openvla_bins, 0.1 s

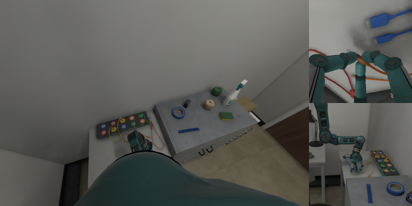R -60 344 835, 0 46 89, -84 -48 25, 9, tips 0 -15 149, 10 6 153, -10 6 153. Base. Camera 912, 0 -61 -79

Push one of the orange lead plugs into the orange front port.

129 127 128 128 128 128 36 128 128 128 128 128 128 128 128 128 128 128 128
